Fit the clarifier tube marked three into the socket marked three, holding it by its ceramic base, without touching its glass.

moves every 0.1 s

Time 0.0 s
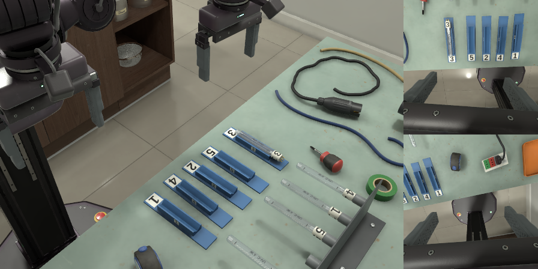C545 R449604349500600500425500434110e376538330 L510618414500600500425500434110e471543480

R498500500 L498499500500500500460
L501504501498500498460
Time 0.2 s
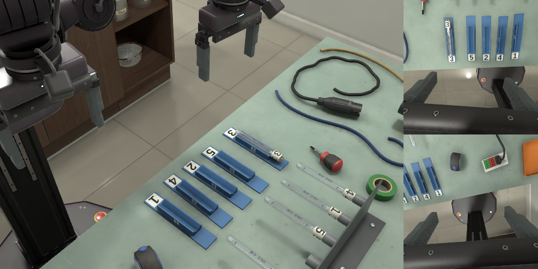C545 R449604349500600500425500433110e376538330 L510618414500600500425500434110e471543480

L506513503495499495460
R499499501 L511522506492498492500
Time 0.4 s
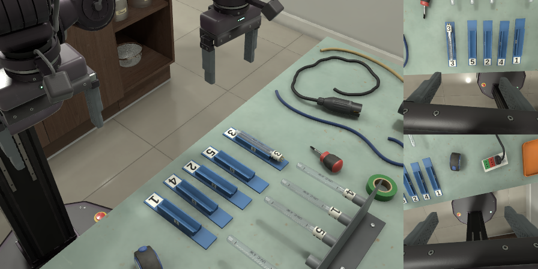C545 R449604349500600500425500434110e376538330 L513622415505600495426500433089e472546484

L516530508490498489460
L518533508489498488460
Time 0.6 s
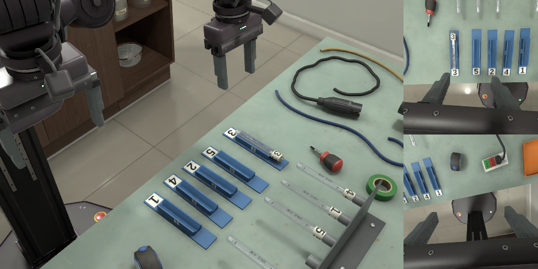C545 R449604349500600500425500433110e376538330 L516628416511599489427500432067e473554491

L518534507488497488469e493533530
L517534506488497487500e484525526
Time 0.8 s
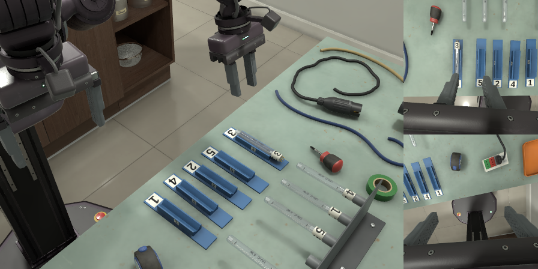C545 R449604349500600500425500433110e376538330 L521638418522595478429500430036e472562498

L516533507488498487500e480519522
L518534507488497487500e481513517
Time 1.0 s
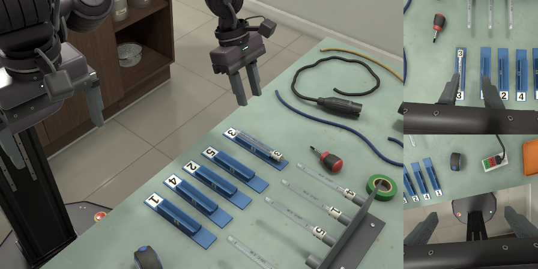C545 R449604349500600500425500434110e376538330 L525645419531590470430500429036e467566503

L519537506488497488500
L519537504490498490500
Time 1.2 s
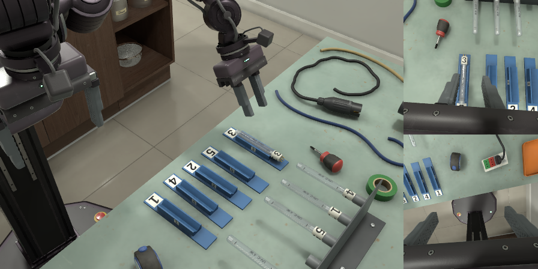C545 R449604349500600500425500434110e376538330 L528652420537586464431500428036e465569505

L518535500493498492500
L514531497496499494500
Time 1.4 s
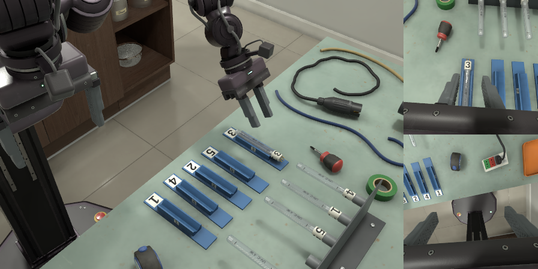C545 R449604349500600500425500433110e376538330 L533662420543580459432500427036e467571506

L510525496498499497500
L507518496
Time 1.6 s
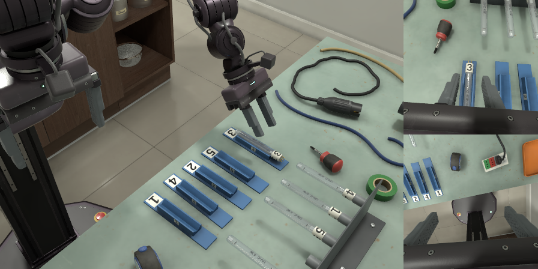C545 R449604349500600500425500433110e376538330 L536667419545579459432500426036e471574505

L504512498500500499500
L502506499
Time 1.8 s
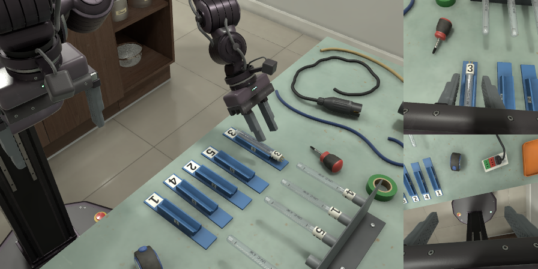C545 R449604349500600500425500434110e376538330 L537669418545579459432500426036e473575504

hold
hold
hold
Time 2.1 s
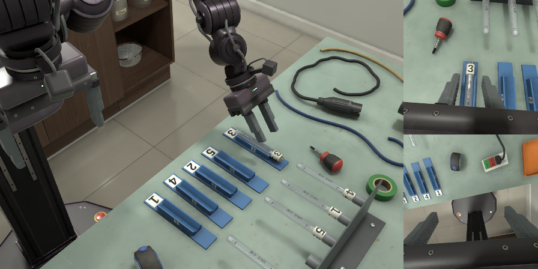C545 R449604349500600500425500434110e376538330 L537669418545579459432500426036e474575504

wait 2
L498498500
hold
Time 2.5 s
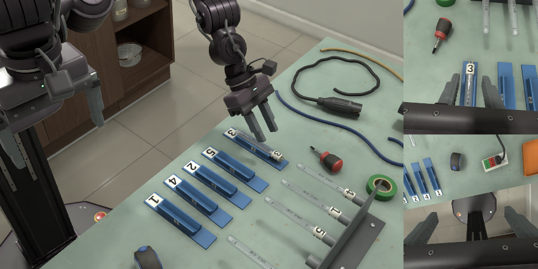C545 R449604349500600500425500434110e376538330 L537669418545579459432500426036e474575504

hold
L500500499
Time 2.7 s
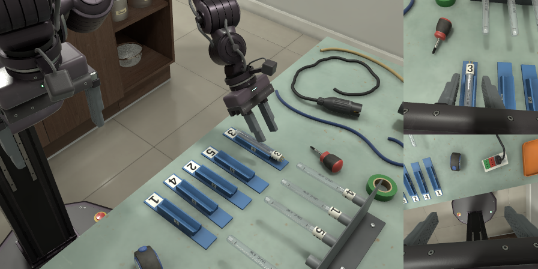C545 R449604349500600500425500434110e376538330 L537669418545579459432500426036e474575504

L504507496
L508516492
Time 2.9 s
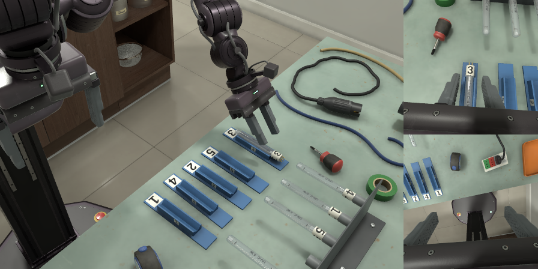C545 R449604349500600500425500434110e376538330 L538670417545579459432500426036e475577503

L510520491
L510519491
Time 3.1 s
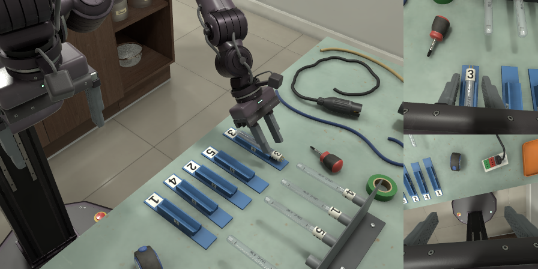C545 R449604349500600500425500434110e376538330 L541676415545579459432500426036e480580502

L507514492
L504509495
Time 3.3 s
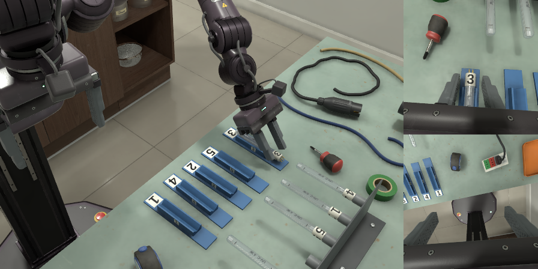C545 R449604349500600500425500433110e376538330 L542679413545579459432500426036e483583500

L501504498
hold
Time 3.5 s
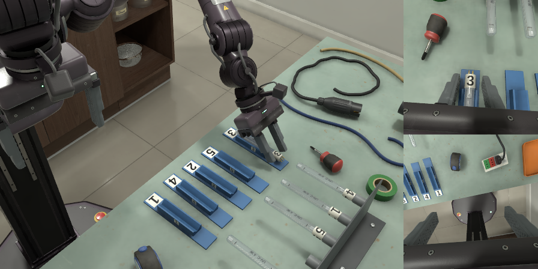C545 R449604349500600500425500434110e376538330 L543680412545579459432500426036e484584500

hold
L499499500500499500493
hold
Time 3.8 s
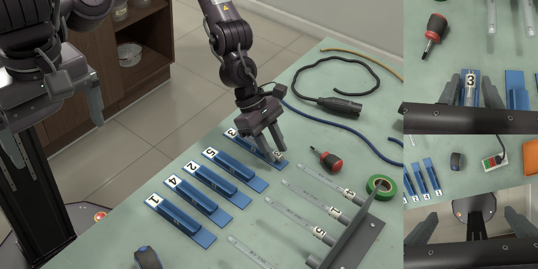C545 R449604349500600500425500434110e376538330 L543680413545579459433500426036e484584499

hold
hold
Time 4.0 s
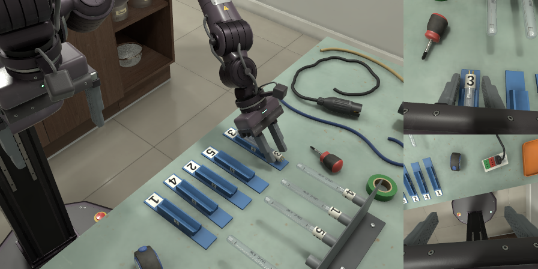C545 R449604349500600500425500434110e376538330 L543680412545579459433500426031e484584499

L499499500500500500493
hold
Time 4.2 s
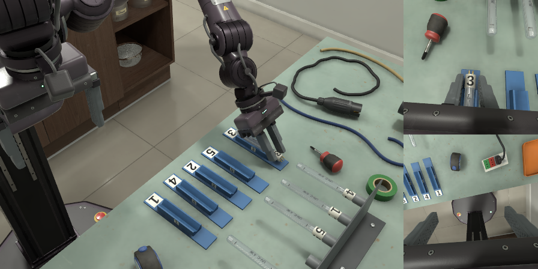C545 R449604349500600500425500434110e376538330 L543680412545579459433500426024e484584499

L499499500500500500493
hold
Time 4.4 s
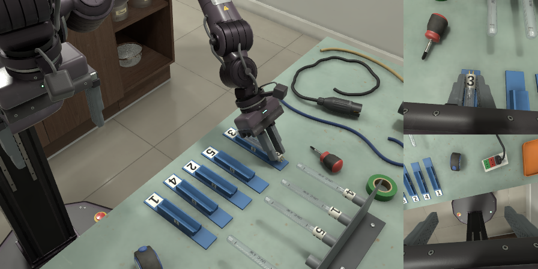C545 R449604349500600500425500434110e376538330 L543680412545579459433500426018e484584499

L498499500500501500493
hold
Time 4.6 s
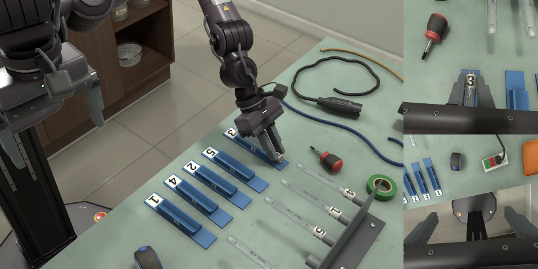C545 R449604349500600500425500434110e376538330 L543680412545579459432500426017e484584499

L499499501500500499493
L499499501500500499504
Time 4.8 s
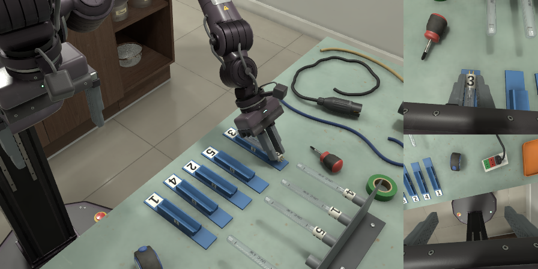C545 R449604349500600500425500434110e376538330 L543680412545579459433500426017e484584499

hold
L499499500500500500500
hold
L499499500
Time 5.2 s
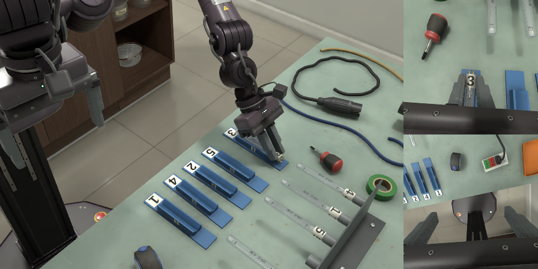C545 R449604349500600500425500433110e376538330 L543680412545579459433500426017e484584499

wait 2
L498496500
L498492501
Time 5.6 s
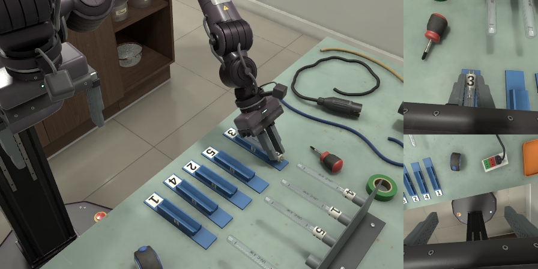C545 R449604349500600500425500433110e376538330 L543680412545579459433500426017e484584500

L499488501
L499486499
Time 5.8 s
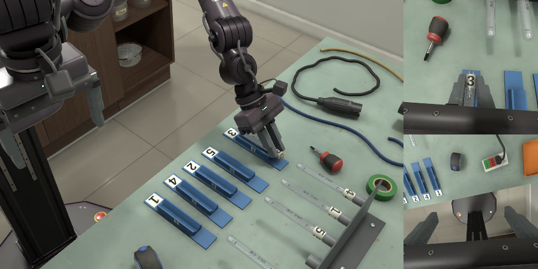C545 R449604349500600500425500434110e376538330 L543678413545579459433500426017e483583500

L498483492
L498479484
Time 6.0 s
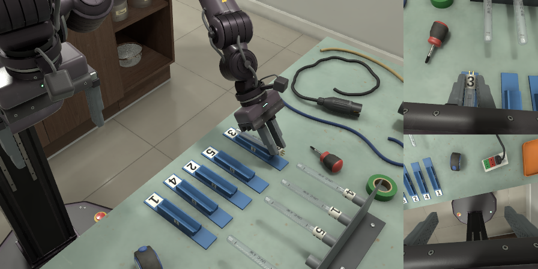C545 R449604349500600500425500434110e376538330 L543674411545579459432500426018e483583500

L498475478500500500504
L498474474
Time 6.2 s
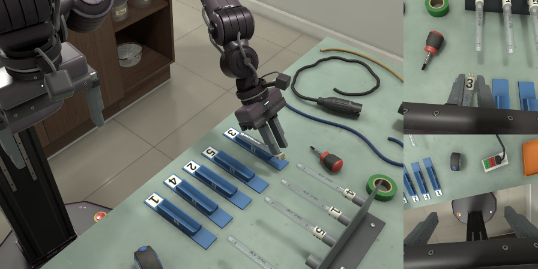C545 R449604349500600500425500434110e376538330 L542670408545579459432500426018e484584500

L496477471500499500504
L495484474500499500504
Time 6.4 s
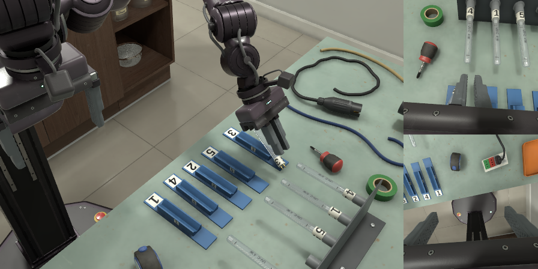C545 R449604349500600500425500434110e376538330 L542665402545579459433500426011e488588498

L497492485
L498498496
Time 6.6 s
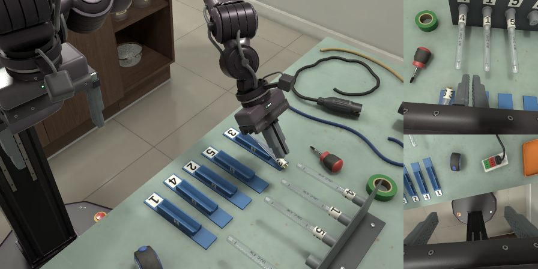C545 R449604349500600500425500434110e376538330 L541662396546579459433500426005e490591496

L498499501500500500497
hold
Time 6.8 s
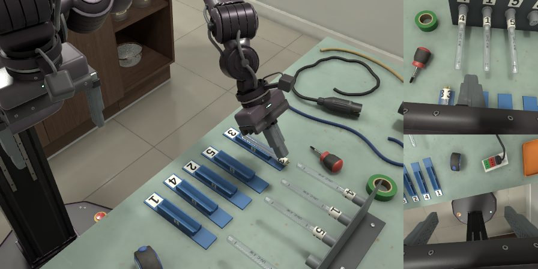C545 R449604349500600500425500434110e376538330 L541662396546579459433500426000e490591496

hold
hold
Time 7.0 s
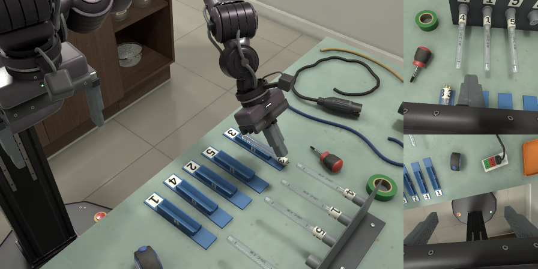C545 R449604349500600500425500433110e376538330 L541662397546579459433500426000e490591496

L499502505496500503528
L500506512492500507500
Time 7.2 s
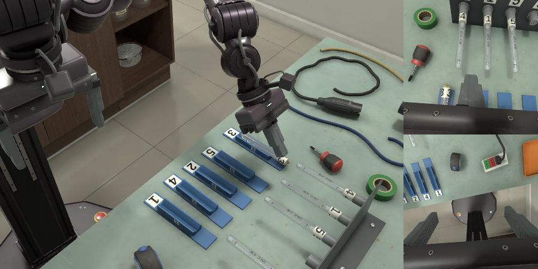C545 R449604349500600500425500434110e376538330 L541663398543579456433495426000e489589497

L501508519489500510500
L501510523487500511500
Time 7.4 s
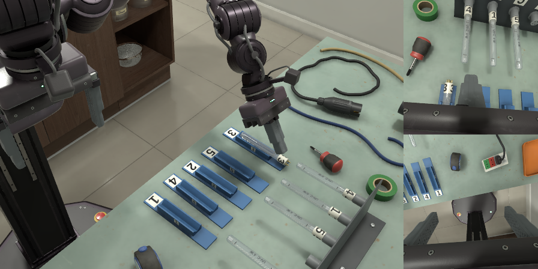C545 R449604349500600500425500434110e376538330 L542665401538579451434486426000e485585500

L501511525486501511500
L502511525487501511500
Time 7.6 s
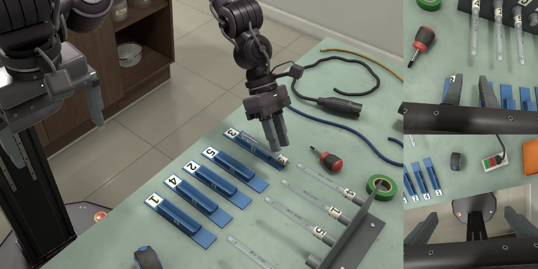C545 R449604349500600500425500433110e376538330 L542668407531576443435473429026e480582502

L502510522489500510500
L501508519491500508500
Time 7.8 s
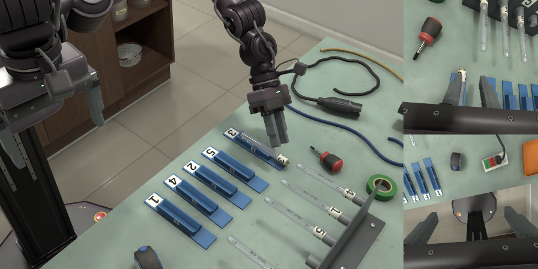C545 R449604349500600500425500433110e376538330 L543670412525573436438461432028e479581503

L500506514494500505500
L500504510497500502500
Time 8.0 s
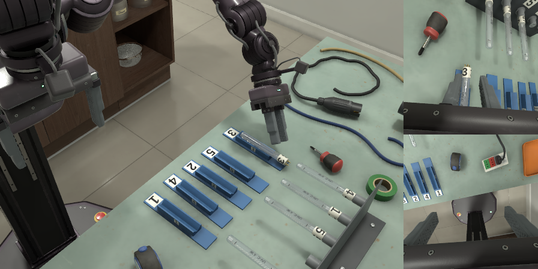C545 R449604349500600500425500433110e376538330 L543672415522570432440455434028e478580503

L500502507
L499500504
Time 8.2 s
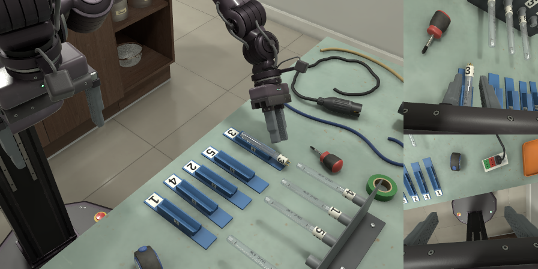C545 R449604349500600500425500434110e376538330 L544672417521570432440455434028e478580503

L499500502
hold
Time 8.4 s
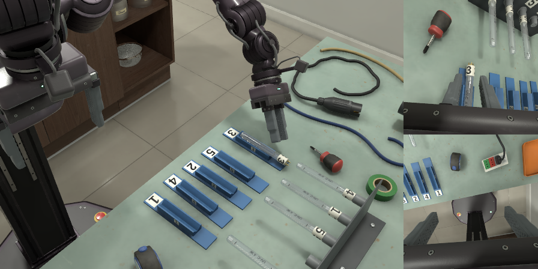C545 R449604349500600500425500434110e376538330 L544673417521570432440455434028e477580503

hold
hold
L500505493
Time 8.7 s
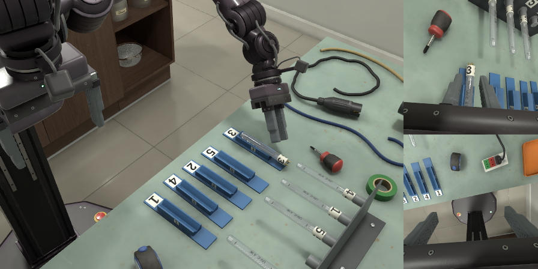C545 R449604349500600500425500434110e376538330 L544673417521570432440455434028e478580503

L502512487
L504514486
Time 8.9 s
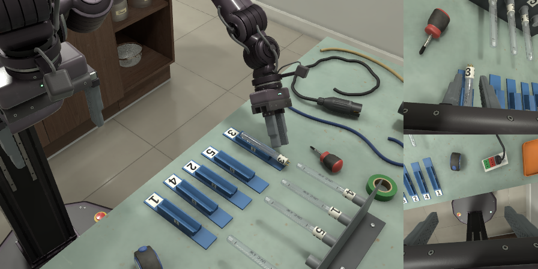C545 R449604349500600500425500434110e376538330 L544675414521570432440455434028e480583502

L504513487500501500500
L502510490
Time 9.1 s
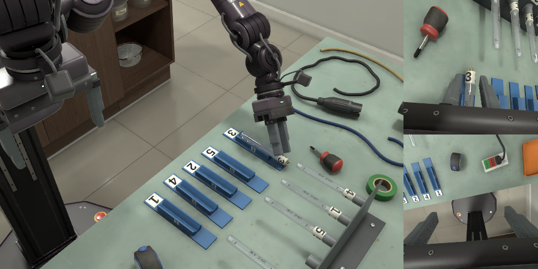C545 R449604349500600500425500434110e376538330 L546679411521570432439455435028e483585500

L500506493
L500502496
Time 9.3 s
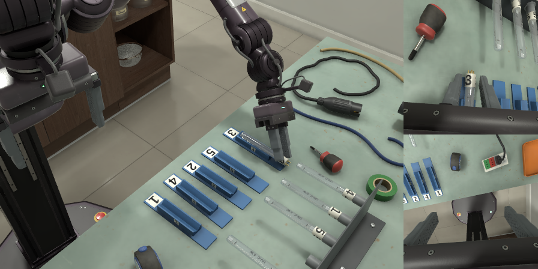C545 R449604349500600500425500434110e376538330 L546680410520570432439454435028e485587500

hold
hold
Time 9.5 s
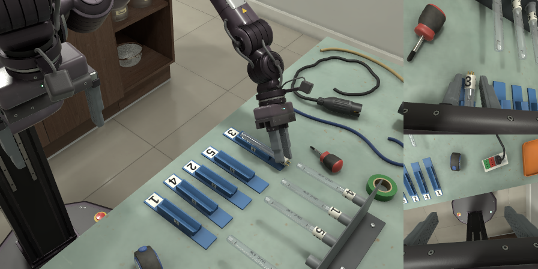C545 R449604349500600500425500434110e376538330 L546681409521570432439455435028e485587499

L499499500500500500493
hold
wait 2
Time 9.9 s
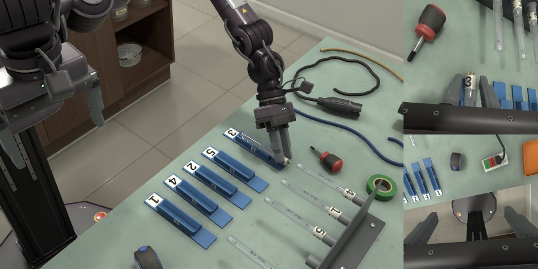C545 R449604349500600500425500434110e376538330 L546681409521570432439455435025e485587499

hold
L498499500500500499493
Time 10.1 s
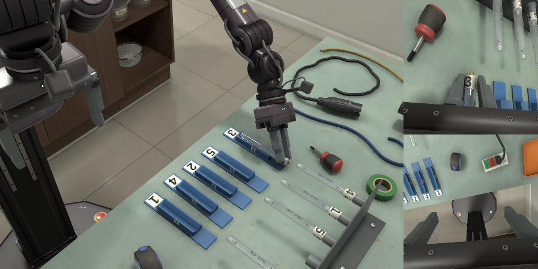C545 R449604349500600500425500434110e376538330 L546681409521570432439454435021e485587499

hold
L498499501500500500493
hold
